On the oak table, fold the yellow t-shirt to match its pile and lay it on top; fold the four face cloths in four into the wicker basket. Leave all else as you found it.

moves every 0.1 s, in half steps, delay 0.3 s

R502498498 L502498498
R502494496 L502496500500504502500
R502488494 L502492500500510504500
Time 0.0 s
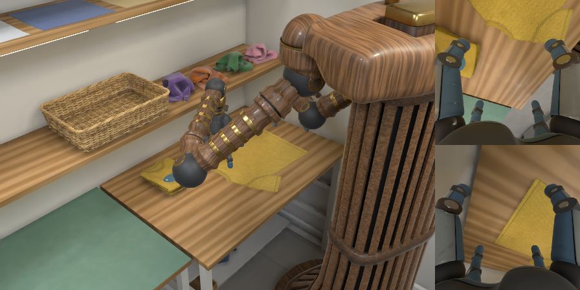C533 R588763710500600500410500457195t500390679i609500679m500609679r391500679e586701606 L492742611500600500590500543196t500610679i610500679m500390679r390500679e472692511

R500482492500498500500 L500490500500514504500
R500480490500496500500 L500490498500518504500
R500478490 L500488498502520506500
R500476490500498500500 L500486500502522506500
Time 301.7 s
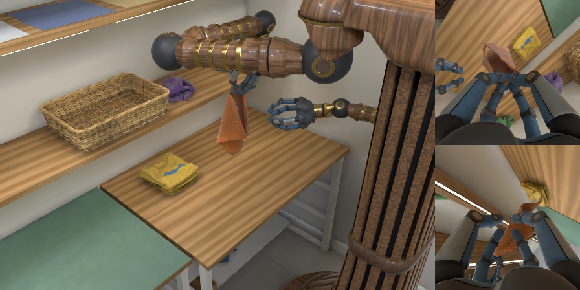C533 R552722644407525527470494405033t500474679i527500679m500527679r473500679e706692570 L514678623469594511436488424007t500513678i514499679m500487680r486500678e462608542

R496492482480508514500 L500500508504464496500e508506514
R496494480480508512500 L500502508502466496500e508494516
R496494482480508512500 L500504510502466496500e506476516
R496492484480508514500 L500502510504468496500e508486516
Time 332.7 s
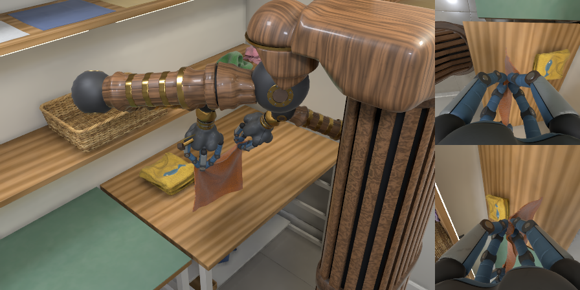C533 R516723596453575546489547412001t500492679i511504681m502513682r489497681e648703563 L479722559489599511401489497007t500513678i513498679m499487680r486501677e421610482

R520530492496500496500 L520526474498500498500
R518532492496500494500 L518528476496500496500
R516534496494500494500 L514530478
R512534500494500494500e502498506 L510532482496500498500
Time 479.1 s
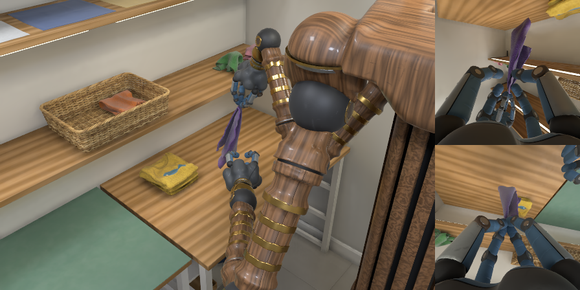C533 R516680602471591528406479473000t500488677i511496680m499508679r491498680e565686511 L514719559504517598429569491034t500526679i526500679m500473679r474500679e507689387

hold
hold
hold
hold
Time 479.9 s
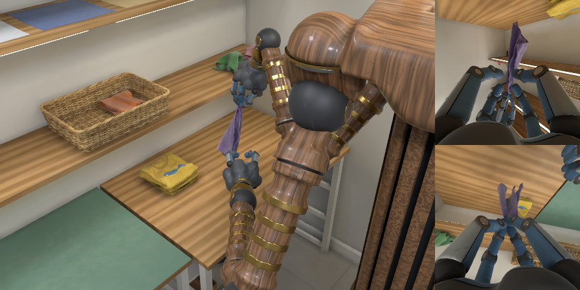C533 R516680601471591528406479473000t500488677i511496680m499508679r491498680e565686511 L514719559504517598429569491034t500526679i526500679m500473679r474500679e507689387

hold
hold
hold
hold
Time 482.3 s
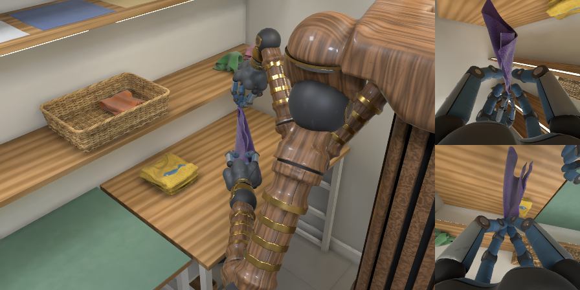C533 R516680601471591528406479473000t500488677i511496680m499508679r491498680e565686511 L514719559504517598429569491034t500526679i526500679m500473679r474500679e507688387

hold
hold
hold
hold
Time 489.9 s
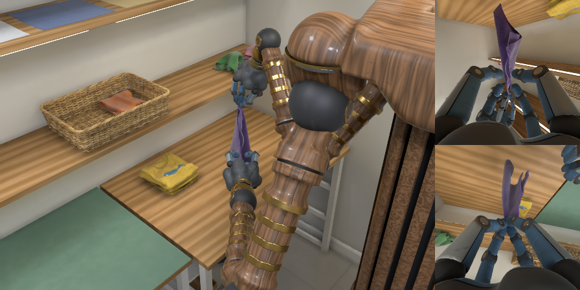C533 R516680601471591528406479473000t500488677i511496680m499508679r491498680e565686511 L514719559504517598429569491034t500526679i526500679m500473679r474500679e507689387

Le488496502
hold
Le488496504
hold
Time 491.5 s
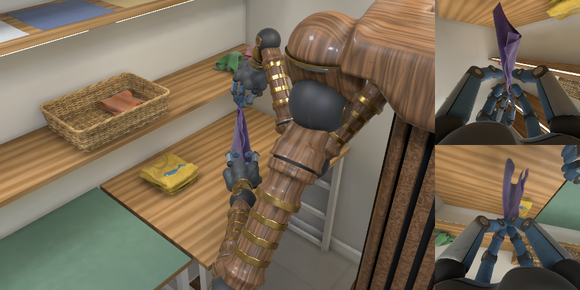C533 R516680601471591528406479473000t500488677i511496680m499508679r491498680e565686511 L514719559504517598429569491034t500526679i526500679m500473679r474500679e500686389

Le478490506
Le476490508
Le474488508
Le472486510
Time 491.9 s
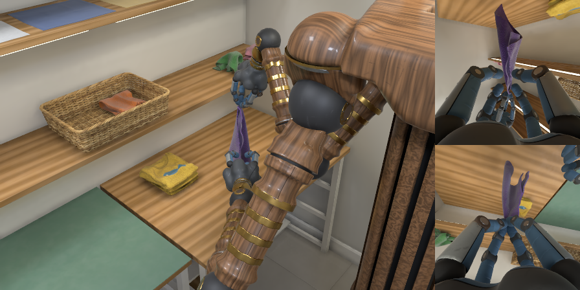C533 R516680601471591528406479473000t500488677i511496680m499508679r491498680e565686511 L514719559504517598429569491034t500526679i526500679m500473679r474500679e496684390

Le468484512
Le464482514
Le460480518
Le458478520
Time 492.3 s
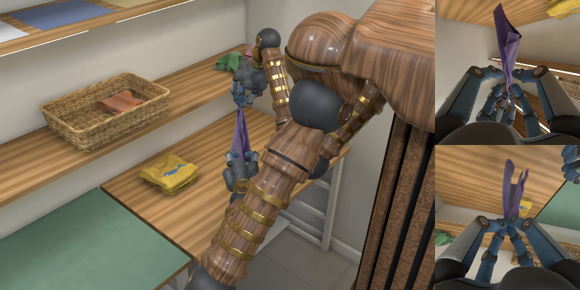C533 R516680601471591528406479473000t500488677i511496680m499508679r491498680e565686511 L514719559504517598429569491034t500526679i526500679m500473679r474500679e490681391

Le454474524
Le452472528
Le450470532
Le450468536
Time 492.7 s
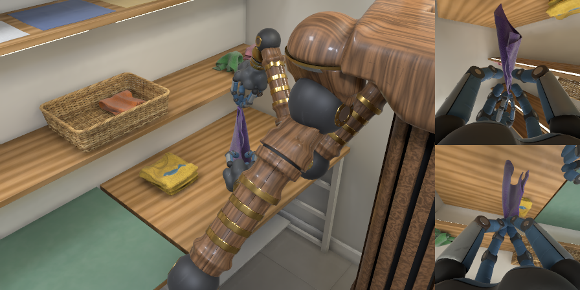C533 R516680601471591528406479473000t500488677i511496680m499508679r491498680e565686511 L514719559504517598429569491034t500526679i526500679m500473679r474500679e481676395

Le450466538
Le452464542
Le452462546
Le454462550
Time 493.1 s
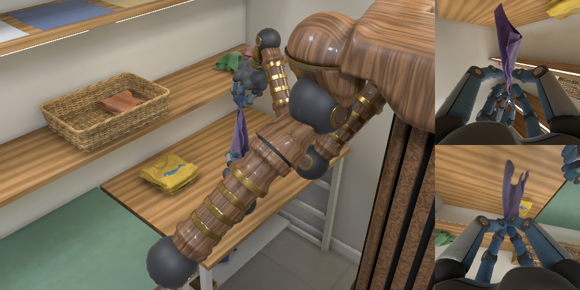C533 R516680601471591528406479473000t500488677i511496680m499508679r491498680e565686511 L514719559504517598429569491034t500526679i526500679m500473679r474500679e470670402

Le456462554
Le458460556
Le462460558
L506502502500498500500e476474550
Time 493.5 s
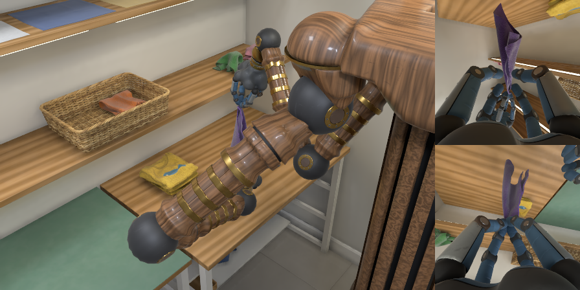C533 R516680601471591528406479473000t500488677i511496680m499508679r491498680e566686511 L514719559504517598429569491034t500526679i526500679m500473679r474500679e460661412

L508508506502492500500e500508530
L510512512502486502500
L512516516504482502500
L512518518504480502500
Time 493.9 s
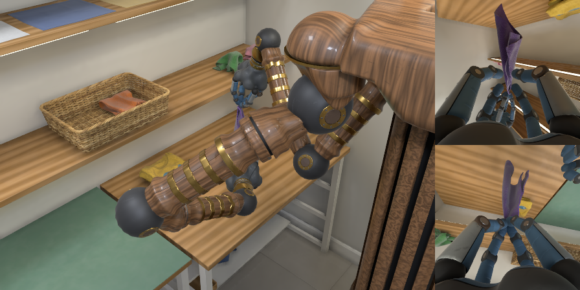C533 R516680601471591528406479473000t500488677i511496680m499508679r491498680e566686511 L514719560503517599429569490034t500526679i526500679m500473679r474500679e452654424

L514522520504478502500
L514522524506476500500
L514524524506476500500
L514526524506476502500e564566524
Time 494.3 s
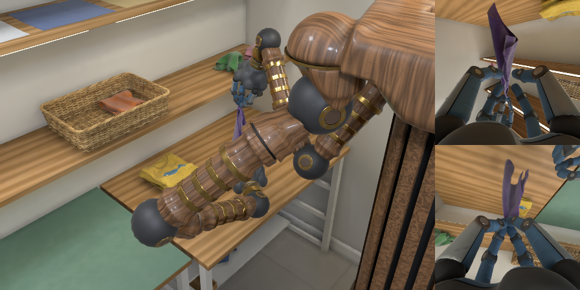C533 R516680601471591528406479473000t500488677i511496680m499508679r491498680e565686511 L516723563489514598430569483034t500526679i526500679m500473679r474500679e459664426

L516526524506474502500e560558536
L516524522504476500500
L514522520504478500500
L512518518504480502500
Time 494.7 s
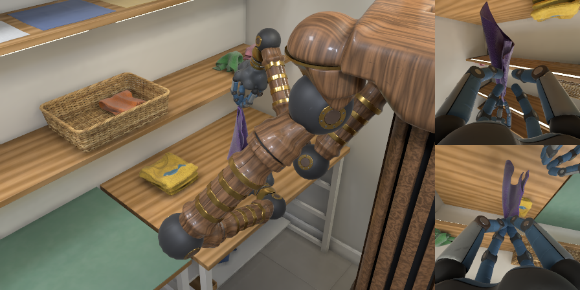C533 R516680601471591528406479473000t500488677i511496680m499508679r491498680e565686511 L518729568472509595433570474034t500526679i526500679m500473679r474500679e472679430

L512514516502484502500
L510512510502488500500
hold
L502500502
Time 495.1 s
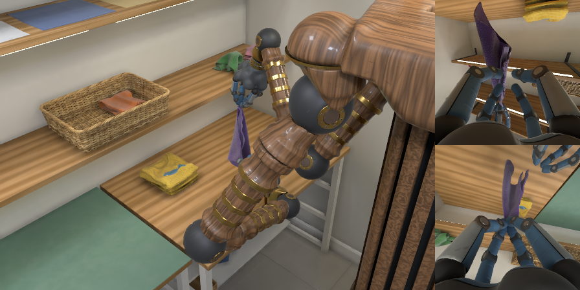C533 R516680601471591528406479473000t500488677i511496680m499508679r491498680e565686511 L519733573457506590438570466034t500526679i526500679m500473679r474500679e486690436

hold
hold
hold
hold
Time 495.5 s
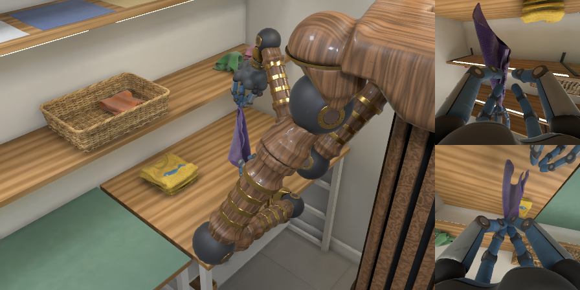C533 R516680601471591528406479473000t500488677i511496680m499508679r491498680e565686511 L520734574453505588439571464034t500526679i526500679m500473679r474500679e491694437

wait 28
L502498506500498500500
L502498514500494500500
L502498520500492500500
L500498524500492502500
L498498528500494500500
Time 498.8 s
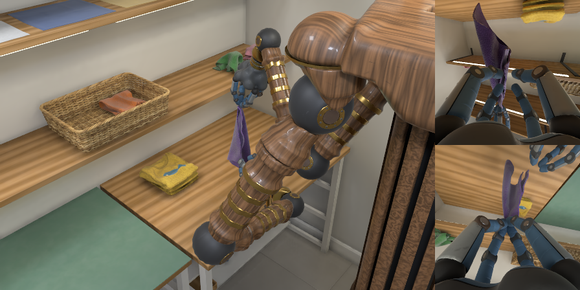C533 R516680601471591528406479473000t500488677i511496680m499508679r491498680e565686511 L520734574453505588440571463034t500526679i526500679m500473679r474500679e492694437

L492498528500494500500
L488498526500494500500
L488498524500496500500
L488498520500496500500
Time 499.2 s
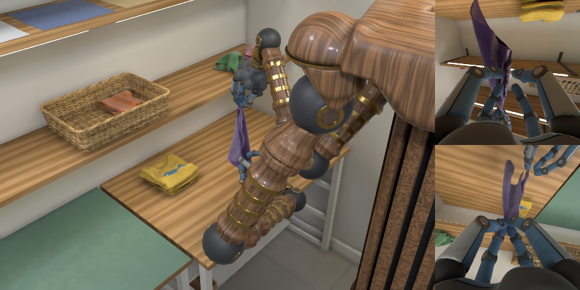C533 R516680601471591528406479473000t500488677i511496680m499508679r491498680e565686511 L519734580448505585442571460034t500526679i526500679m500473679r474500679e498697440

L490498514
L496498508
hold
hold
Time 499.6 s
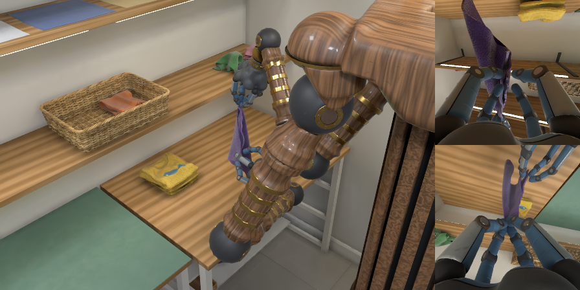C533 R516680601471591528406479473000t500488677i511496680m499508679r491498680e565686511 L516734585444505583443571458034t500526679i526500679m500473679r474500679e502699443

hold
hold
hold
hold
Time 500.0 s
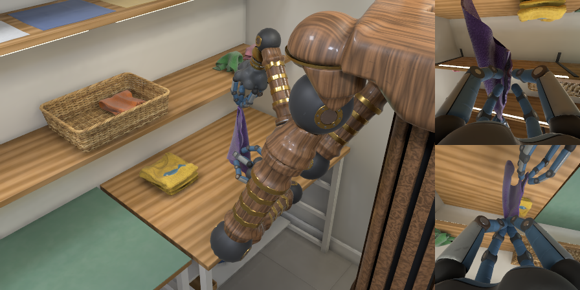C533 R516680601471591528406479473000t500488677i511496680m499508679r491498680e565686511 L515734586444505583443571458034t500526679i526500679m500473679r474500679e502699444

hold
hold
hold
hold
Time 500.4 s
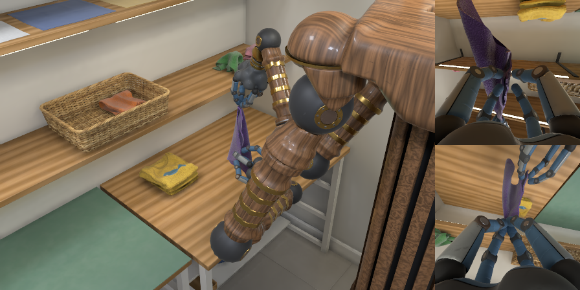C533 R516680601471591528406479473000t500489677i511496680m499508679r491498680e565686511 L515734586444505583443571458034t500526679i526500679m500473679r474500679e502699444

hold
hold
hold
hold
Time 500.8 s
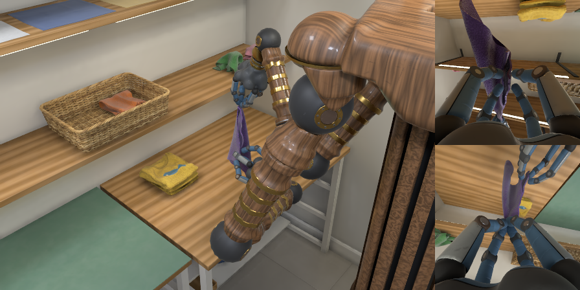C533 R516680601471591528406479473000t500488677i511496680m499508679r491498680e565686511 L515734586444505583443571458034t500526679i526500679m500473679r474500679e502699444

hold
hold
hold
hold
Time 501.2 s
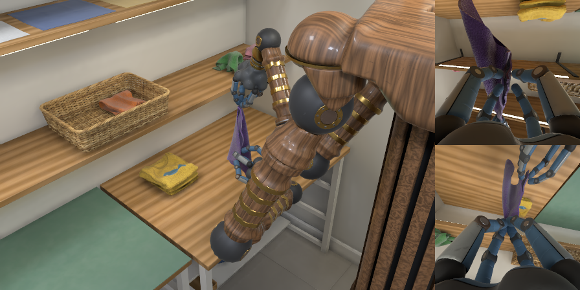C533 R516680601471591528406479473000t500488677i511496680m499508679r491498680e565686511 L515734586444505583443571458034t500526679i526500679m500473679r474500679e502699444

hold
hold
hold
hold
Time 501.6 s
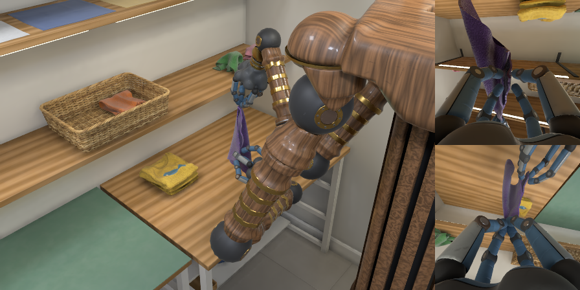C533 R516680601471591528406479473000t500488677i511496680m499508679r491498680e565686511 L515734586444505583443571458034t500526679i526500679m500473679r474500679e502699444

hold
hold
hold
L502498498t500495500i495500500m500505500r505500500
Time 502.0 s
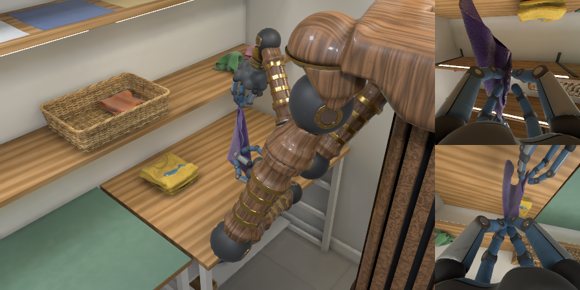C533 R516680601471591528406479473000t500488677i511496680m499508679r491498680e565686511 L515734586444505583443571458034t500526679i526500679m500473679r474500679e502699444

hold
L502498496t500495500i495500500m500506500r505500500
Lt500495500i495500500m500506500r505500500
Lt500495500i495500500m500506500r505500500
Lt500495500i495500500m500506500r505500500
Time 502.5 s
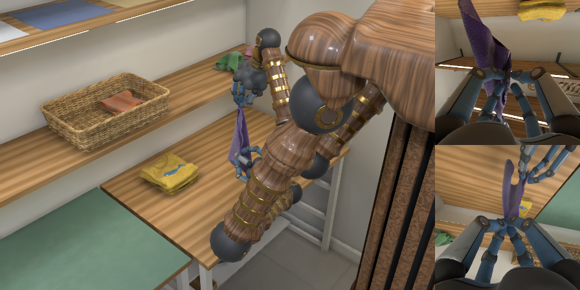C533 R516680601471591528406479473000t500488677i511496680m499508679r491498680e565686511 L515734586444505583443571458026t500522679i523500679m500477679r477500679e502699444

Lt500495500i494500500m500506500r506500500
Lt500495500i494500500m500506500r506500500
Lt500495500i494500500m500507499r506500500
Lt500494500i493500499m500508499r507499499
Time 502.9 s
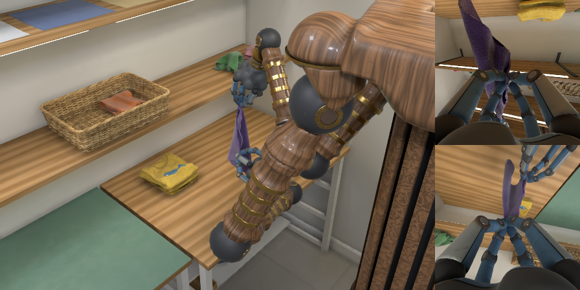C533 R516680601471591528406479473000t500488677i511496680m499508679r491498680e565686511 L515734586444505583443571458013t500516679i517500679m500483680r483500679e502699443

Lt500493499i492501498m499509498r508499498
Lt500492499i496501498m499510500r509498499
Lt500496497m498504497r511498499
Lt500496497m498504496r513498498
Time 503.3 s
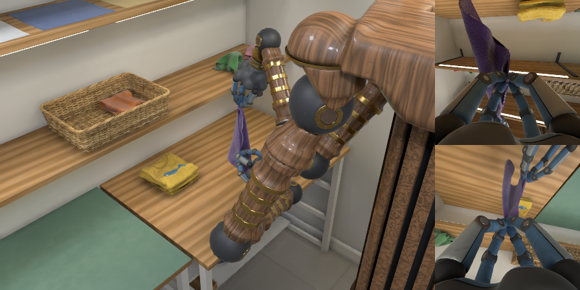C533 R516680601471591528406479473000t500488677i511496680m499508679r491498680e565686511 L515734586444505583443571458007t500513681i515498681m501486682r486502681e502699443

Lt500488494i484503492m498519491r517498490
Lt500476486i468502480m498538479r533498475
Lt500466476i454502464m498552463r547498458
Lt500464473i452503459m497553456r550498454
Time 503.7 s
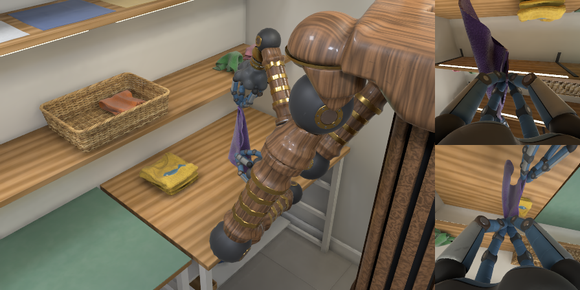C533 R516680601471591528406479473000t500488677i511496680m499508679r491498680e565686511 L515734586444505583443571458007t500512681i515498681m502486682r488502684e502699443

Lr549497456
Li453502460
hold
hold
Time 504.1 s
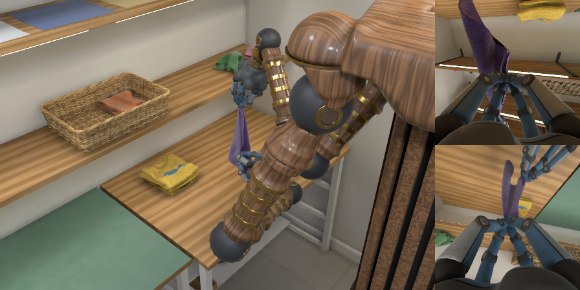C533 R516680601471591528406479473000t500488677i511496680m499508679r491498680e565686511 L515734586444505583443571458000t500510680i513498680m502490683r489503682e502699443

hold
hold
hold
hold
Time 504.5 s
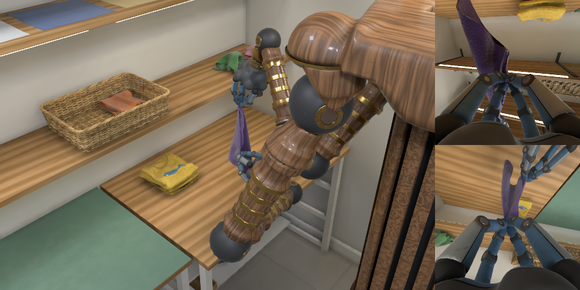C533 R516680601471591528406479473000t500488677i511496680m499508679r491498680e565686511 L515734586444505583443571458000t500510680i513498680m502490683r489503682e502699443

hold
hold
hold
hold
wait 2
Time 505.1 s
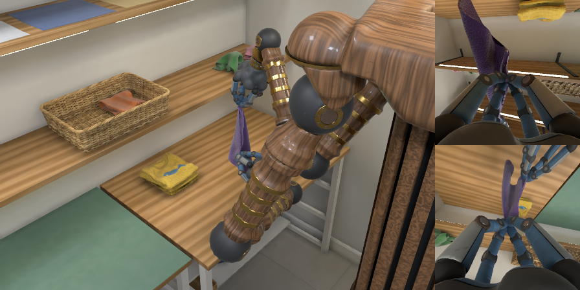C533 R516680601471591528406479473000t500488677i511496680m499508679r491498680e565686511 L515734586444505583443571458000t500510680i513498680m502490683r489503682e502699443

hold
R504504498502494498500e500500498 L498498496494502502500
R504508498504488496500e502500492 L494494492488504506500
R504510498506484496500e500498486 L490492490486506508500
R504512498508482496500e498496480 L490494488486506506500
